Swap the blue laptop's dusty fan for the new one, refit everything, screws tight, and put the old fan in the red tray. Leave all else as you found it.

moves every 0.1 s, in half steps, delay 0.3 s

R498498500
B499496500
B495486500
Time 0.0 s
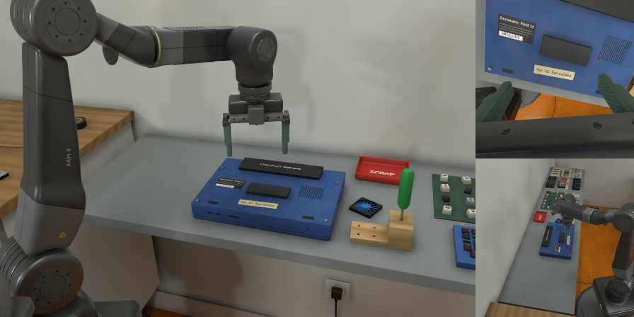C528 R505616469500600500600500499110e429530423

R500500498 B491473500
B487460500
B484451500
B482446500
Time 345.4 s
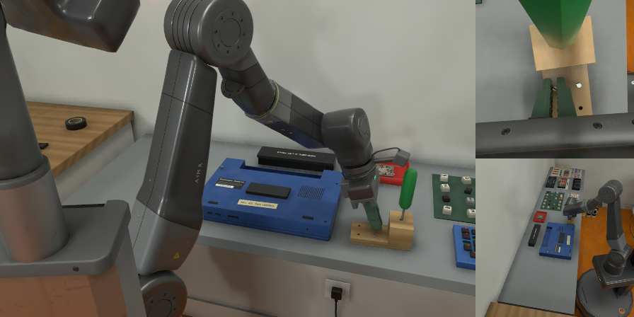C528 R567650443531594489466500406006e487536416

R491442522
R479452553
R472464576
R468474585
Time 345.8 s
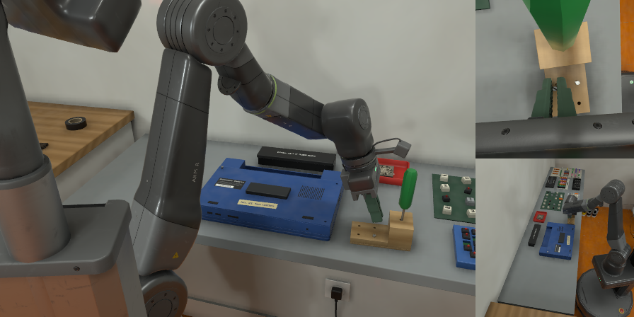C528 R567644444531594489466500406006e484534413

R467480587
R467482587
R469492579
R474512566
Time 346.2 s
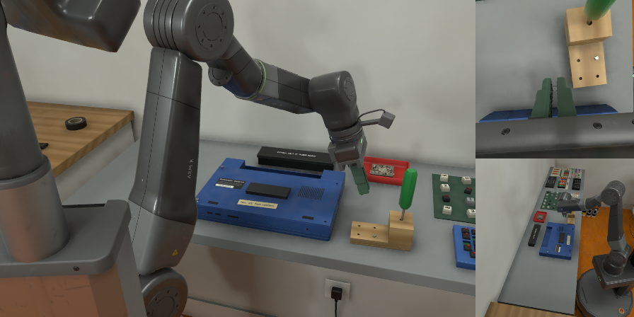C528 R561635458531594489466500406006e480534417

R482526543
R492530519
R497522503
hold
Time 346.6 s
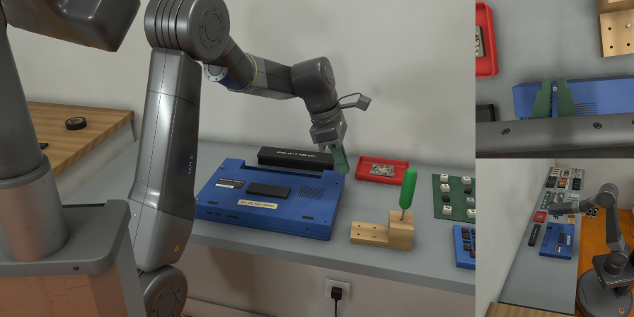C528 R555634476531594489466500406006e479536425

R497500497
hold
R499498498
hold
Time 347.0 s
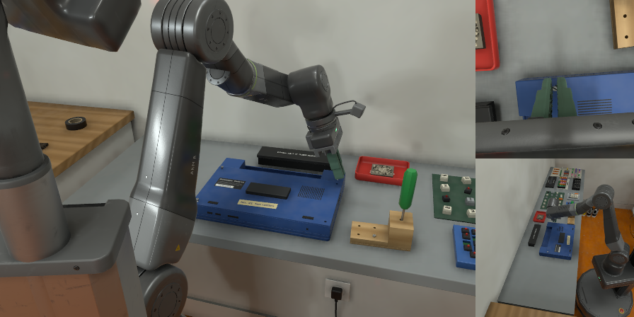C528 R554639479531594489466500406006e480538428

hold
R499496498
hold
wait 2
R497506497
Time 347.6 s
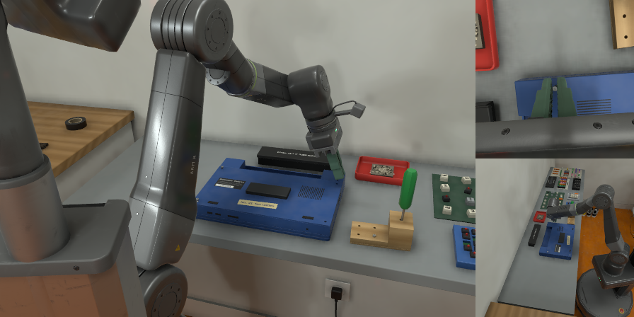C528 R554639478531594489466500406006e480538428

R496512499
R498512500
R498510500
hold
hold
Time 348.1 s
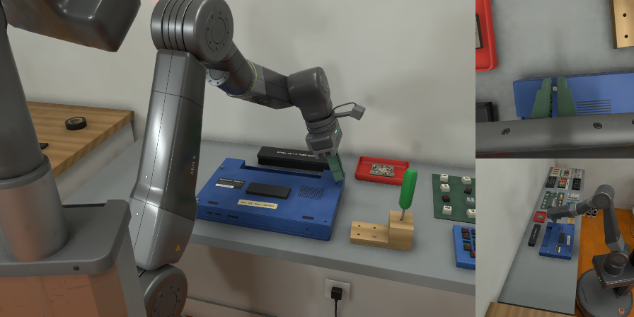C528 R554641478531594489466500406006e480538428

hold
R499502498
R499504498
hold
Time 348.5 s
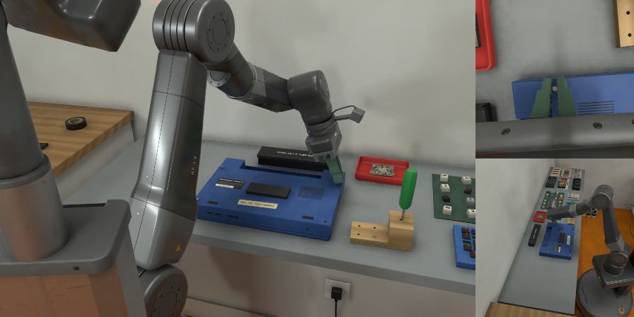C528 R554642478531594489466500406006e481538429

R499500498
hold
hold
R499500498500500500511
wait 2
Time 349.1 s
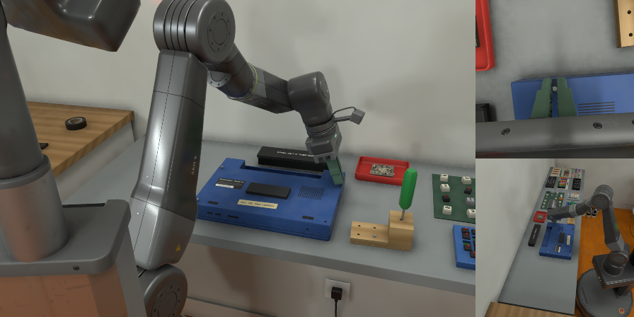C528 R554643478531594489467500406006e481539429

hold
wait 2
R498488500
R498472500
R502462484500498500500
